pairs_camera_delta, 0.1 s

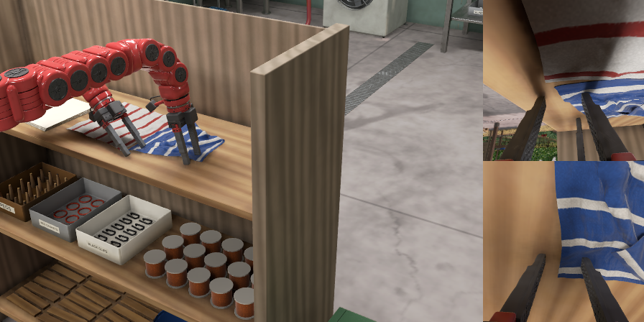R -136 -15 1795, 21 90 39, 43 -44 79, 50. L -302 -37 1842, 57 82 -3, 60 -39 69, 50. Camera 1838, -2 -88 -48

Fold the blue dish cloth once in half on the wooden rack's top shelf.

R: position x=+0 y=+1 z=+0 rotation rx=-0.1 ry=+0.0 rz=+0.1 grip=-40 | L: position x=+0 y=+1 z=+1 rotation rx=+0.2 ry=-0.2 rz=+0.4 grip=-40
